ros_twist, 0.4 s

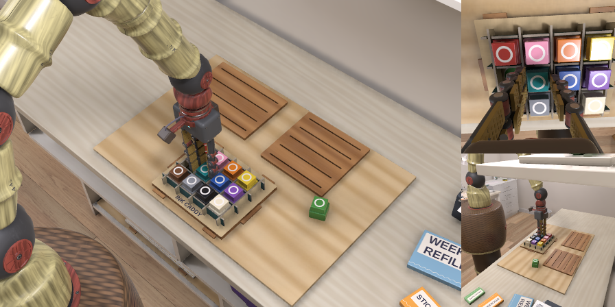R 477 -194 893, 0 0 -100, -54 -84 0, 34. Base. Camera -449 -526 2109, 61 18 -77, 20 -98 -7

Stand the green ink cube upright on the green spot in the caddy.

twist: {linear: {x: -0.001, y: -0.006, z: 0.027}, angular: {x: 0.00, y: 0.00, z: 0.01}}
gripper: {position: 0.034}
cmd_vel: {linear: {x: 0.000, y: 0.000}, angular: {z: 0.000}}
